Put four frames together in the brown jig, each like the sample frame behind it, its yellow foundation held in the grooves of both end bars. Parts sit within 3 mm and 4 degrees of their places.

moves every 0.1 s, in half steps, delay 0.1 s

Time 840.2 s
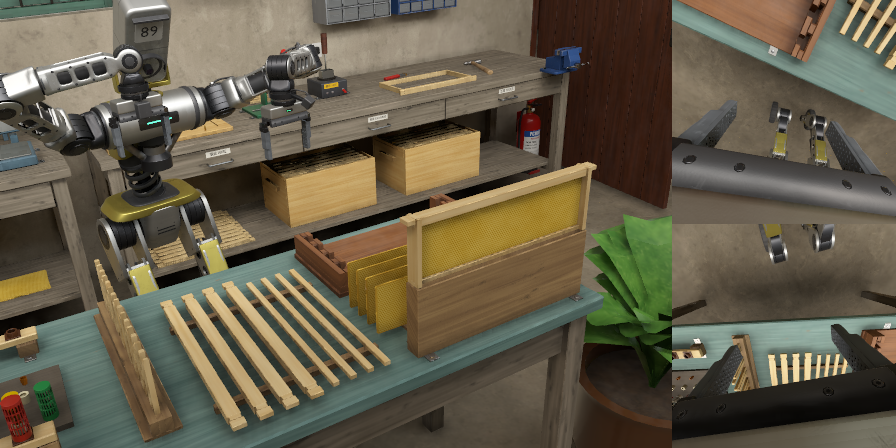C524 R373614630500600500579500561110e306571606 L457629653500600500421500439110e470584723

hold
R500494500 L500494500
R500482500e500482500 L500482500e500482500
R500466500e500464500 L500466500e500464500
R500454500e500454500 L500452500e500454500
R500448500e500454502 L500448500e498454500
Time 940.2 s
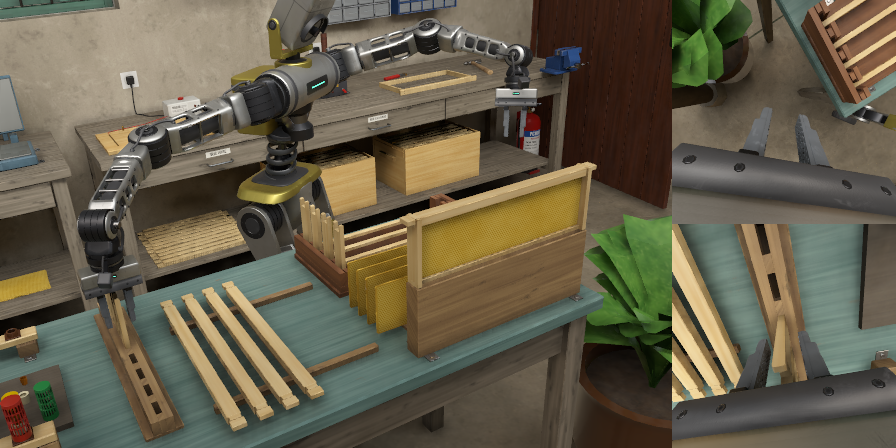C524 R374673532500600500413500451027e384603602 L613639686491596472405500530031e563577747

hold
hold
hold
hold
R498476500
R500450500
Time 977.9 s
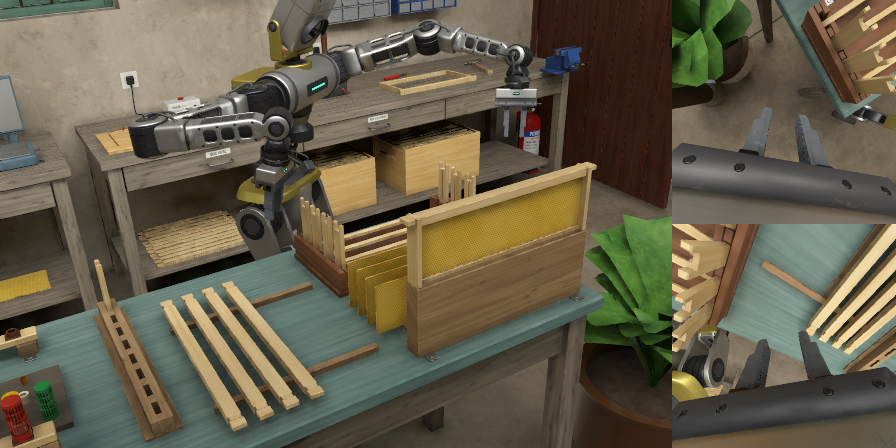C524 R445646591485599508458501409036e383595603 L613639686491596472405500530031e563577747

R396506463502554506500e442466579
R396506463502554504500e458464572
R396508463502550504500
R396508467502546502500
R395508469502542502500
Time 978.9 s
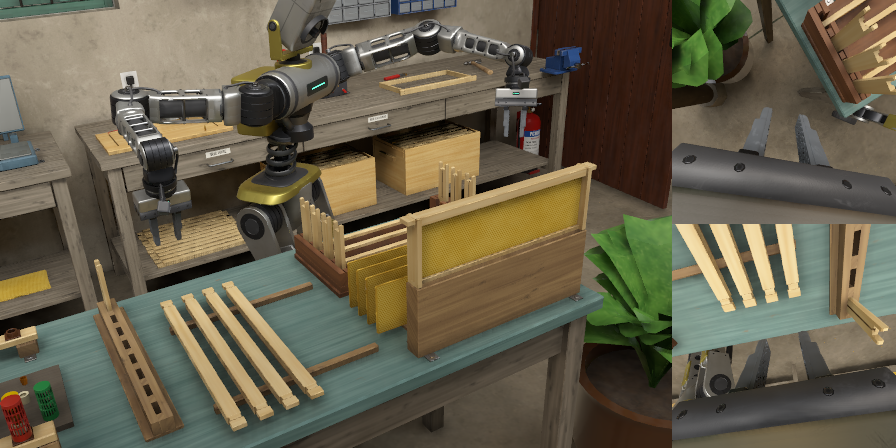C524 R387650574490598519412500452036e368588631 L613639686491596472405500530031e563577747

R389504482e498500508
R389504486e498504508
R390502491
R406500495
R434500499
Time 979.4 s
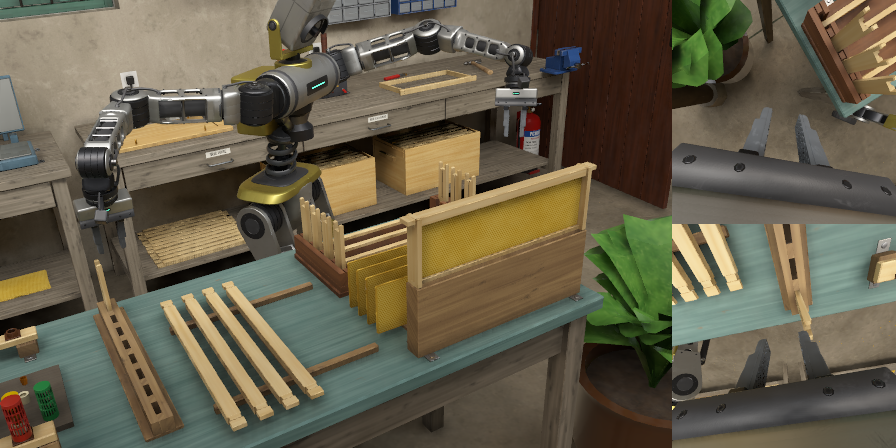C524 R358650571489598519412500452036e368588632 L613639686491596472405500530031e563577747

R462500500
R484500499
hold
hold
hold
hold
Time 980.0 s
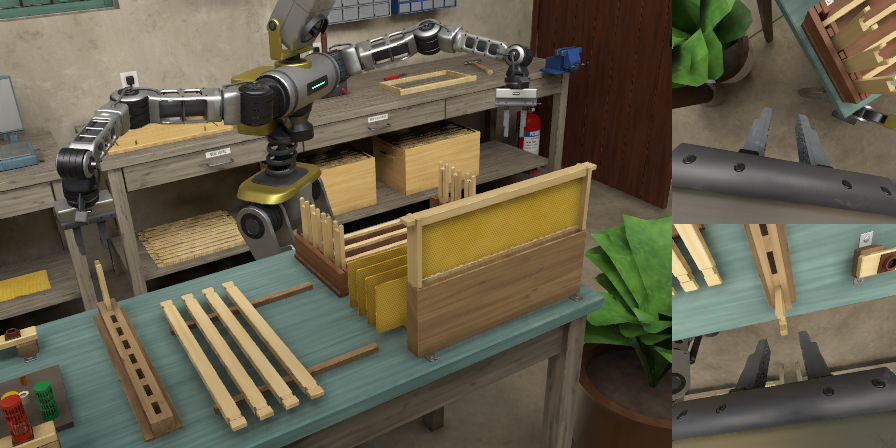C524 R353650571489598519413500451036e368588632 L613639686491596472405500530031e563577747

R500520500
R500542500
R500556498e500528498
R500558498e500530494
R502556500e500528494
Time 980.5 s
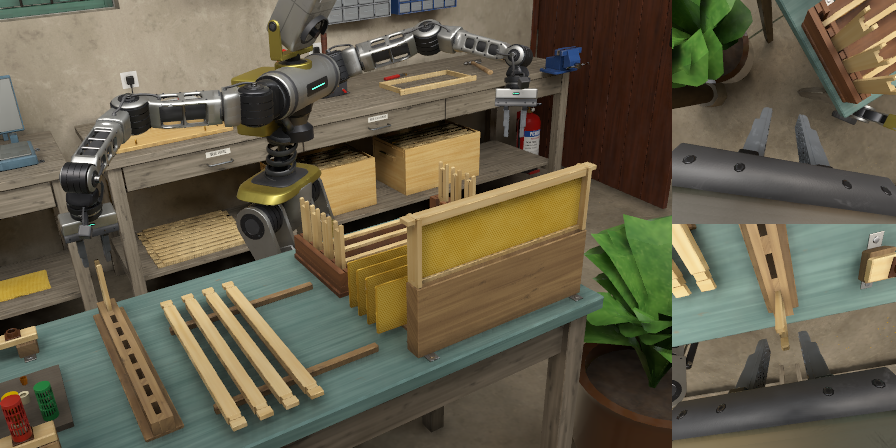C524 R353661571489598519413500451036e368593631 L613639686491596472405500530031e563578747

R502552500e500524492
R500542500e502524494
R500530498e502514498
R500518500
R498510500
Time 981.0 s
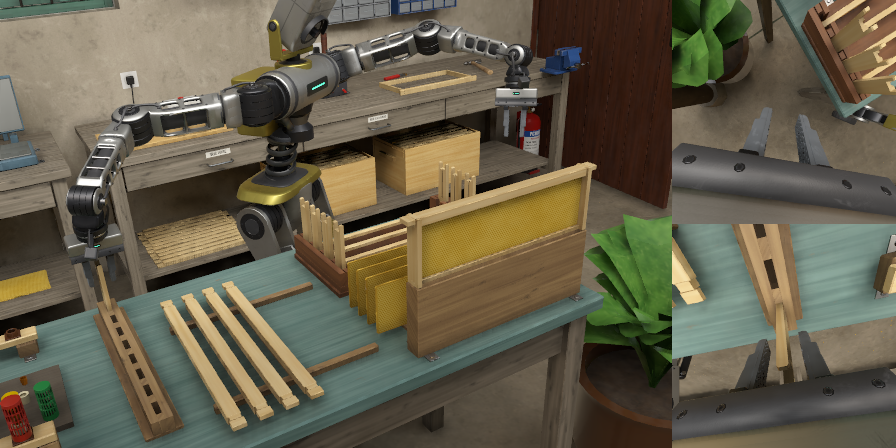C524 R353671571489598519413500451036e368598629 L613639686491596472405500530031e563577747

hold
hold
R502498500500500500464
hold
hold
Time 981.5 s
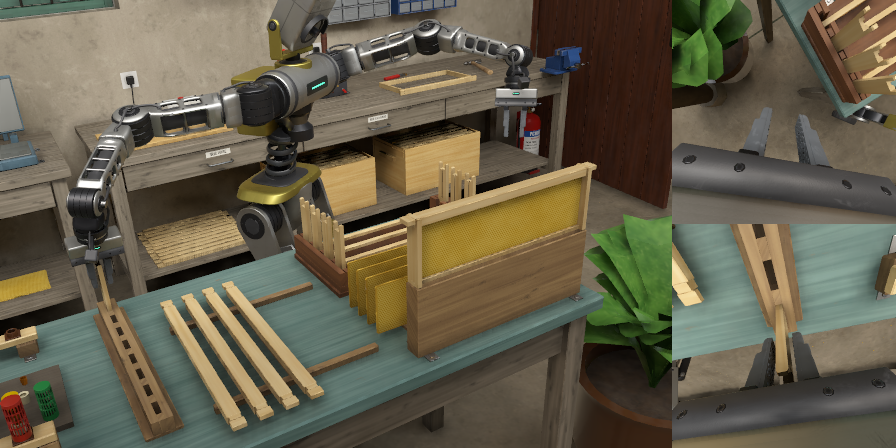C524 R353672571489598519413499451009e368598629 L613639686491596472405500530031e563577747

hold
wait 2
R498474500
R500450500
R504436500
R514440501e498478508
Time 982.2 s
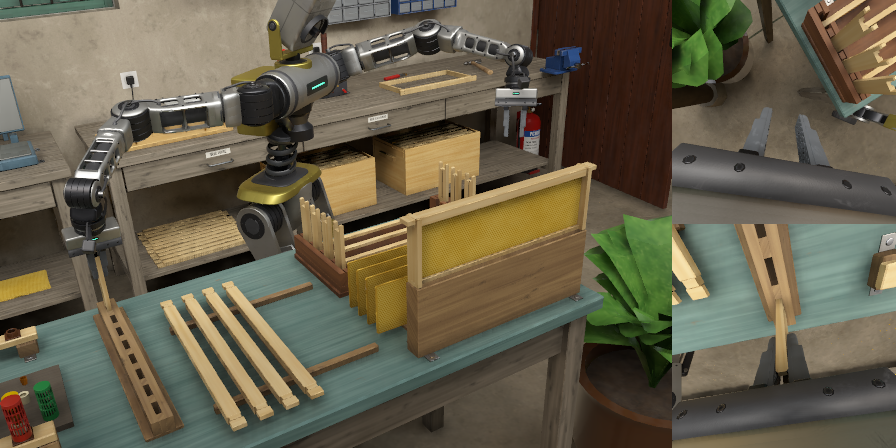C524 R353663571489598519413499451009e368593630 L613639686491596472405500530031e563577747

R548462494
R585488490
R605498487
R611498487e507502478
R611494489e509504472
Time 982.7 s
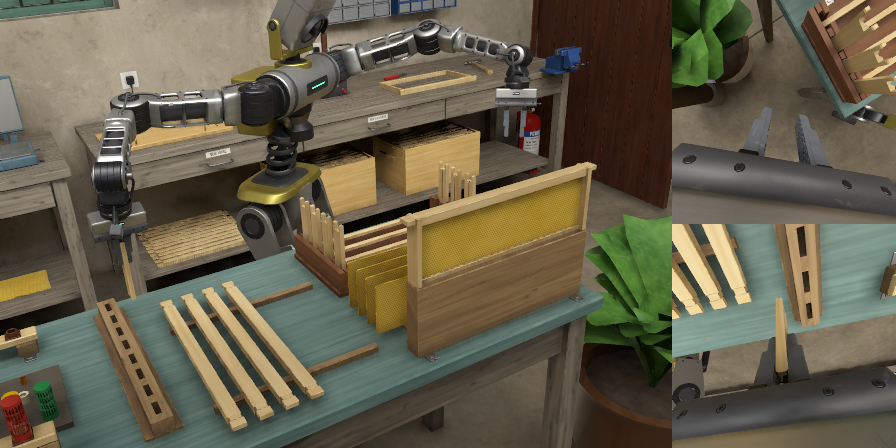C524 R375658569488598519413499451009e369591628 L613639686491596472405500530031e563577747

R609492489e512500469
R609490491e514500465
R610488495e518502459
R610486497500496498500e520504457
R608486497500490498500e527506449
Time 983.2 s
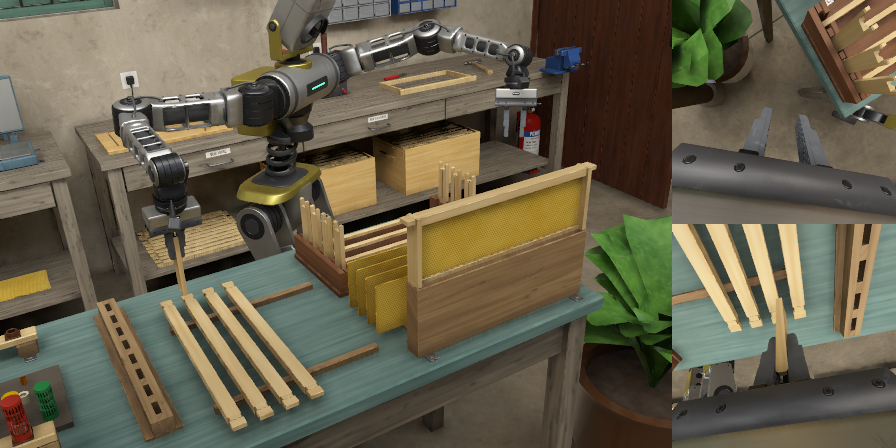C524 R404655567489598519413499450009e373591618 L613639686491596472405500530031e563577747

R606484499500476500500e533504444
R606486501500462500500e537502444
R606486503500456498500e543506440
R606486507502454500500e547508440
R608486509500450500500e559502437
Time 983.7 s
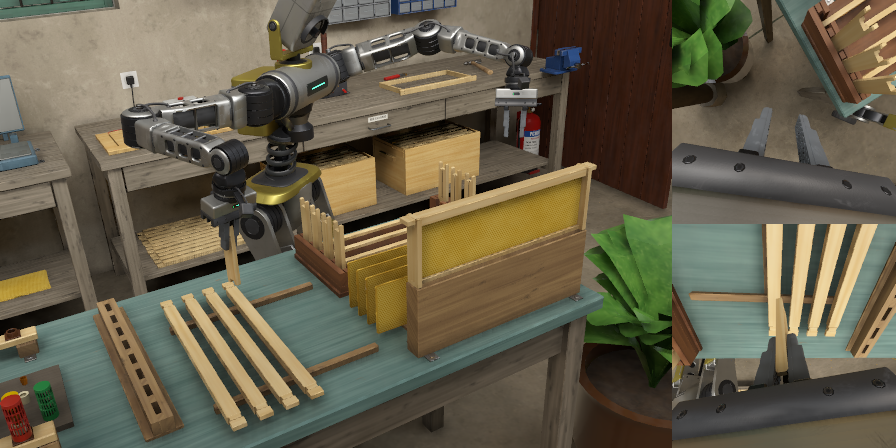C524 R433650567483598514434500425009e384593602 L613639686491596472405500530031e563577747

R605490513500448500500e563510439
R607490513500448498500
R605490515500448498500
R605492519500448500500
R607492523500446500500
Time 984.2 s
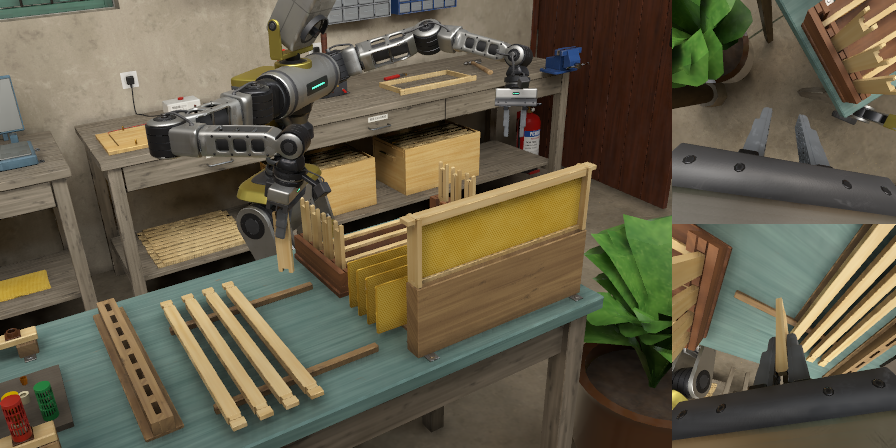C524 R462648572478598504478500402009e404595586 L613639686491596472405500530031e563577747

R607494525500444500500
R605496527500444500500
R603496531500444500500
R602498535500444498500
R602500537500444498500
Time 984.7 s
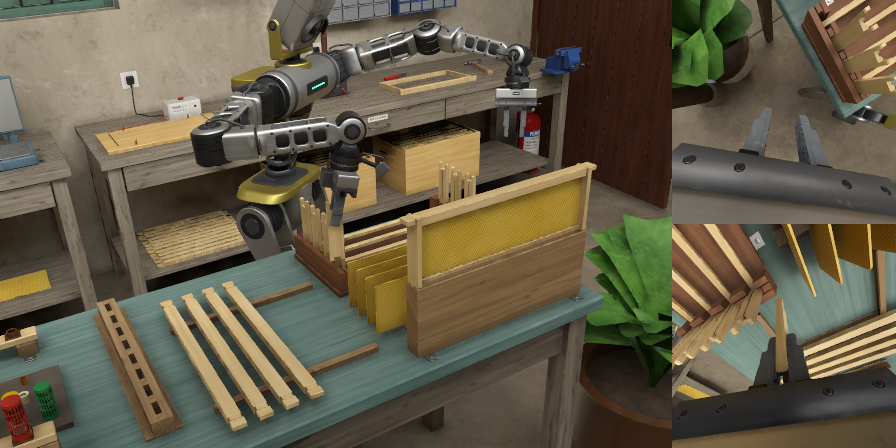C524 R491647580479597493530500405009e430598578 L613639686491596472405500530031e563577747

R602500539500444500500e600496495
R602500543500442500500e602496505
R600502545500442500500e598500511
R598506549500444498500
R598506551500444498500
